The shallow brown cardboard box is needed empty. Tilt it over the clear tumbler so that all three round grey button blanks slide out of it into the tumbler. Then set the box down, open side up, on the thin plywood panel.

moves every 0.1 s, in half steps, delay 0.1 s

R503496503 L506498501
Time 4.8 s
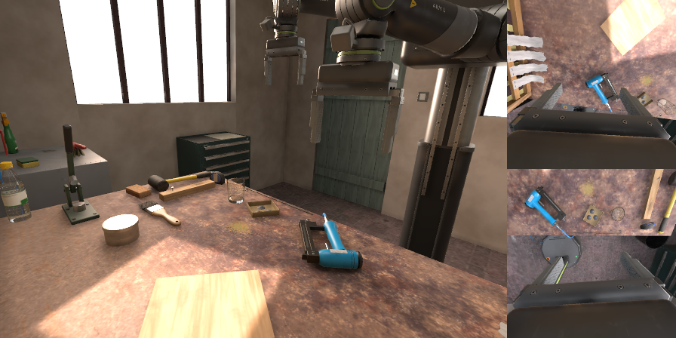C517 R522495465500600500424500565110e531414533 L539522358500600500424500565110e609473381

R503500503e499508504 L506502501
R505512505e500514500 L504512501e497506497
R505526505e500528500 L504524501e497518497
R503536503e499550504 L504536501e497530497
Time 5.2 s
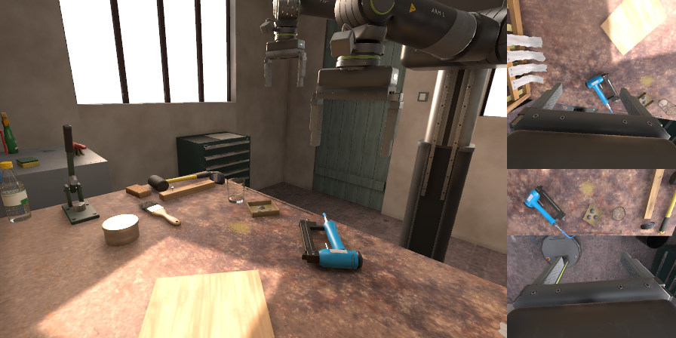C517 R522498465500600500424500565110e531417533 L539526358500600500424500565110e609476381

R501546502e499582512 L504548501e497536497
R501552502e497620520 L504552501e497538497
R503548503e499602514 L504548501e499538498
R505542503e499572506 L506544501e499536498
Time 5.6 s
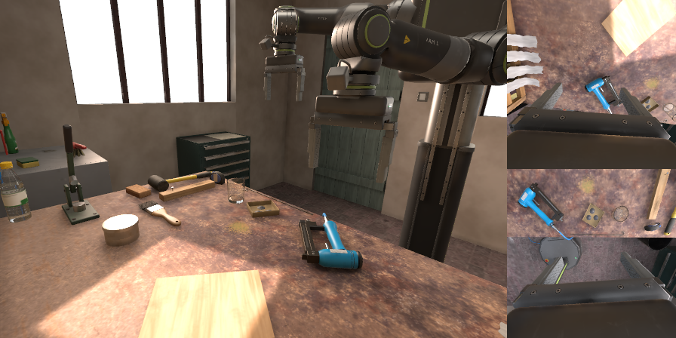C517 R522510465501600500424501565110e530436535 L539537358500600500424500565110e609486381

R505534503e500544502 L506536499e497534497
R504536501e500548502 L506536499e497532497
R503536503e500538500 L504538499e497534497
R501540502e500548502 L504540501e497534497
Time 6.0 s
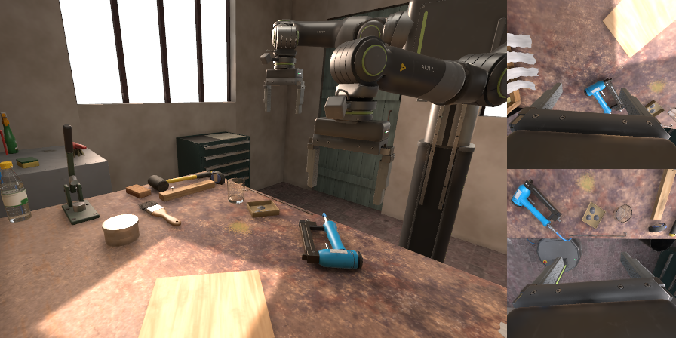C517 R522518465500600500424500565110e530445535 L539546358500600500424500565110e609495380

R501542502e500556502 L504540501e497534497
R503540503e500542500 L504540501e497536497
R503530503e501482486 L504532501e497536497
R506518501e502466482 L506518501e497526497
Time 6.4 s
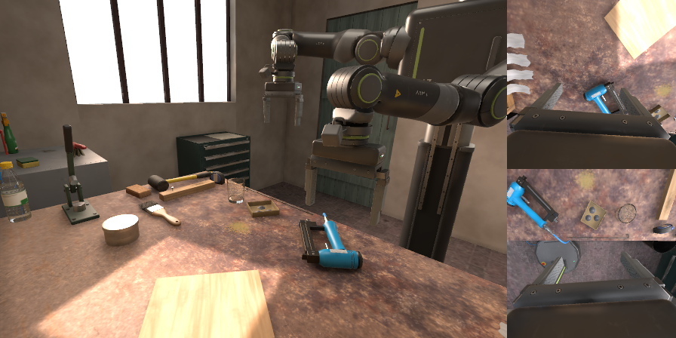C517 R522527465500600500424500565110e531449534 L539555358500600500424500565110e609505380

R506504501e502488492 L506506501
hold
hold
hold
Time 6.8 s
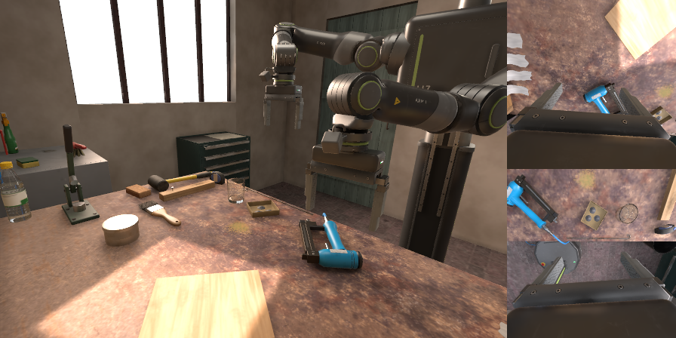C517 R522528465500600500424500565110e531447533 L539556358500600500424500565110e609506381

hold
R502518500496504507494
R501538496493510513500
R500556492489516518500
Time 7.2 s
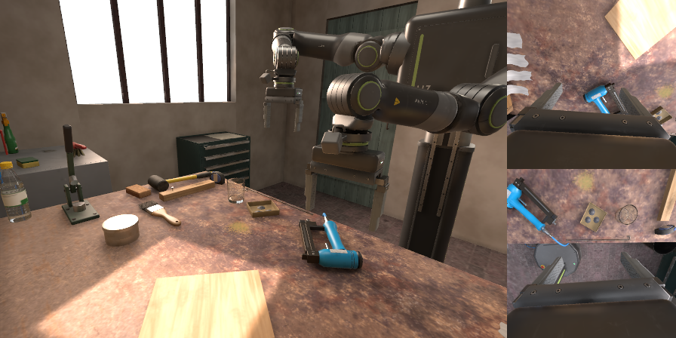C517 R522534464494600496427498569110e531460536 L539556358500600500424500565110e609506381

R497568489487518521500
R497570487486520523500
R497570485486520525500
R497568485486520525500
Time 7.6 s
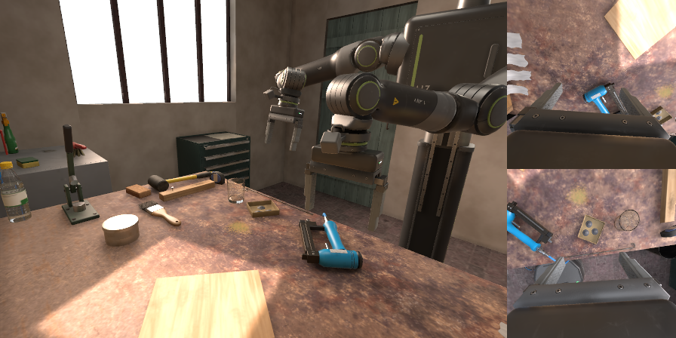C517 R520548461478597489438495578104e540498540 L539556358500600500424500565110e609506381

R495566486484520525500
R495564488486520523500
R494562490486520523500
R492560490486520525500
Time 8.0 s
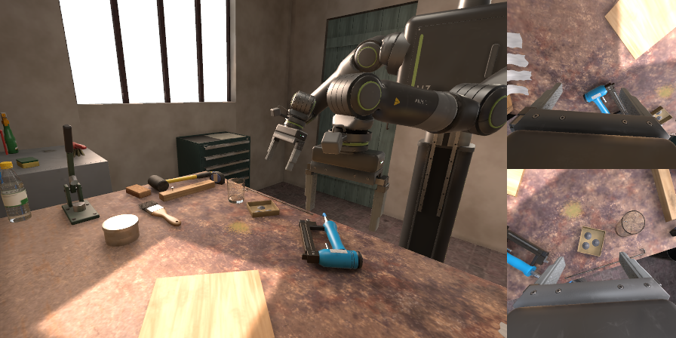C517 R519563458460590483452495587104e562526536 L539556358500600500424500565110e609506380

R490558491486520525500
R490552491486520525500
R489548493486518523500
R489540495488516522500
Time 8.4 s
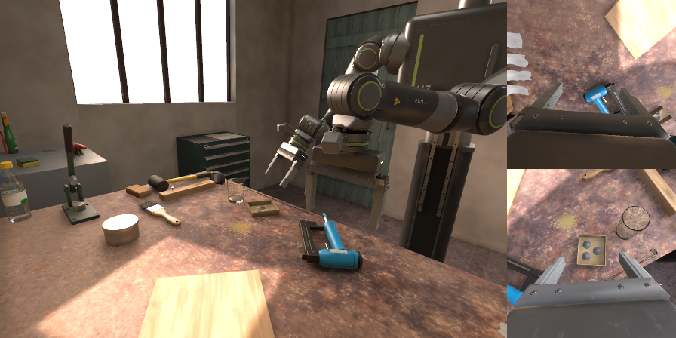C517 R516575456442579482466497594104e586541529 L539556358500600500424500565110e609506380

R490532498489514518500
R492522498490510514500
R496514499493506511500
R500506500497504505500
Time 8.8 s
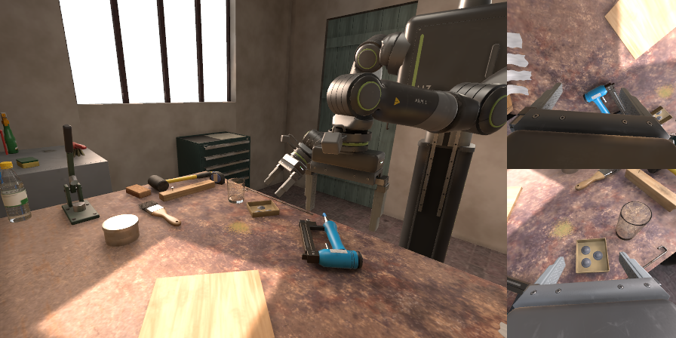C517 R514581456432571482475500597104e596545524 L539556358500600500424500565110e609506380

R502500500500502502500
hold
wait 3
R504496499
hold
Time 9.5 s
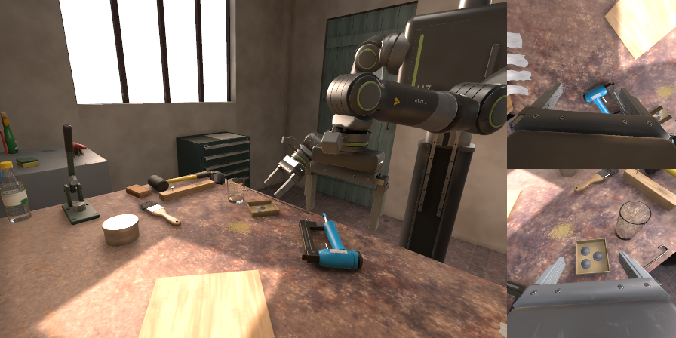C517 R514581456431571483475500597104e597545524 L539556358500600500424500565110e609506380

hold
hold
R496516499
R490534498500500500497
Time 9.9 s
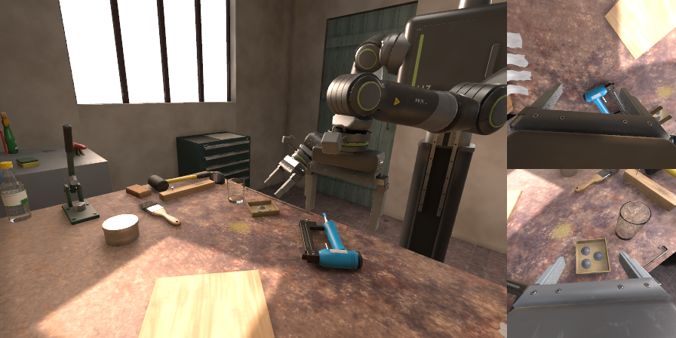C517 R514582456431571483475500597104e597545523 L539556358500600500424500565110e609506380

R487544495
R487548495
R491542496
R495532497500498500497
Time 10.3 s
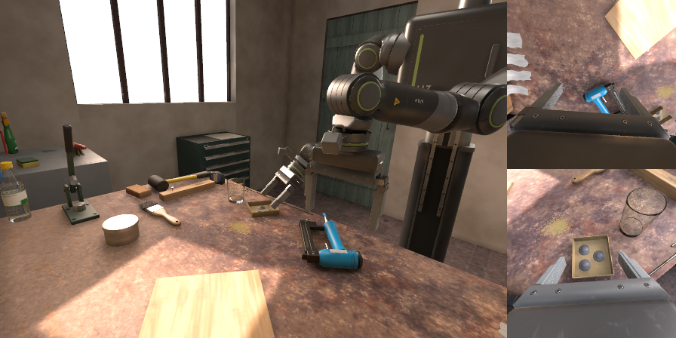C517 R511592455432571483475500597101e596547520 L539556358500600500424500565110e609506380

R496522499
R498512500500500500497
R500504500
R502500500500500500497
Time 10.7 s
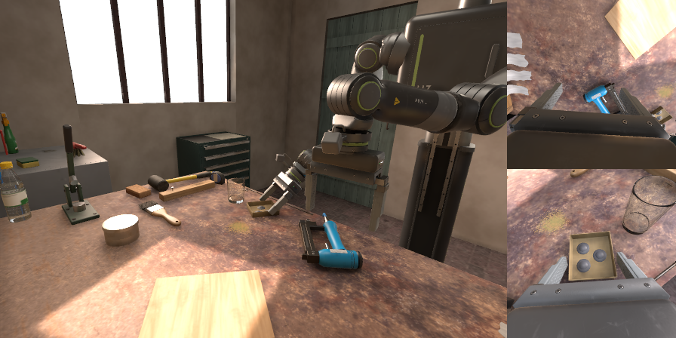C517 R510596454432571482475500597095e596548519 L539556358500600500424500565110e609506380

hold
R502498500500500502497
hold
R502498500500500500497
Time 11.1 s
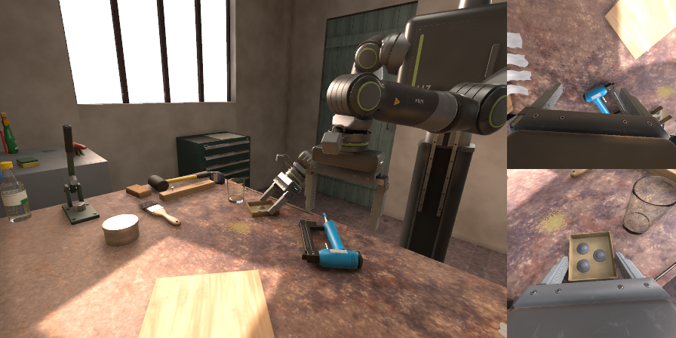C517 R510596454431570482475500597089e596548519 L539556358500600500424500565110e609506380

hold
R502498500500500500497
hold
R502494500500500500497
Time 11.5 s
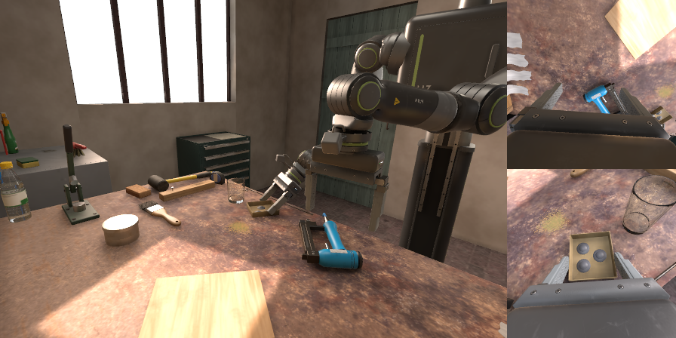C517 R510596454432571482475500597085e596548519 L539556358500600500424500565110e609506380

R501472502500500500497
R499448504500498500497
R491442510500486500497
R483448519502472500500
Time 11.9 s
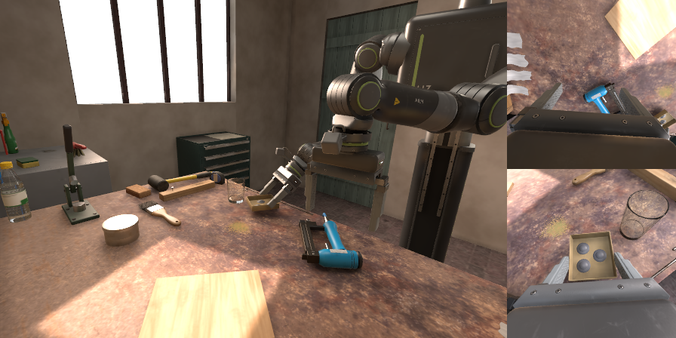C517 R509587456433571479471500596085e592544525 L539556358500600500424500565110e609506381

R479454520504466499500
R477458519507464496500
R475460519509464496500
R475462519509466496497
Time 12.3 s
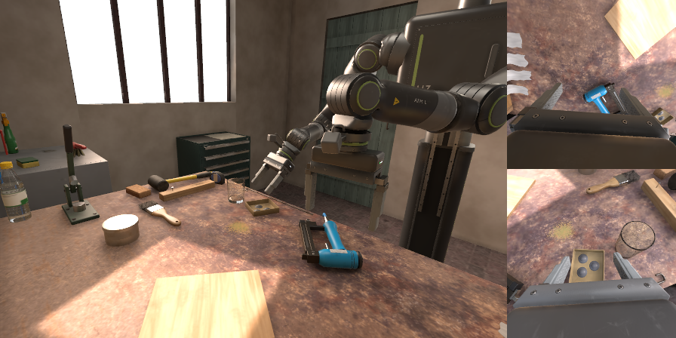C517 R503578460442574466446497584082e574529540 L539556358500600500424500565110e609506380

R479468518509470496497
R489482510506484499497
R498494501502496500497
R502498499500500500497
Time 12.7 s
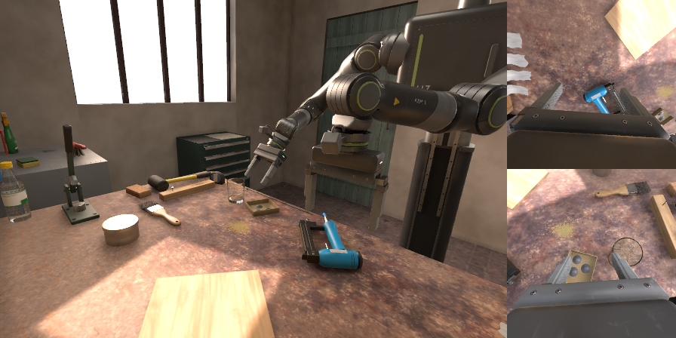C517 R500574462448576462435494576076e565518546 L539556358500600500424500565110e609506380

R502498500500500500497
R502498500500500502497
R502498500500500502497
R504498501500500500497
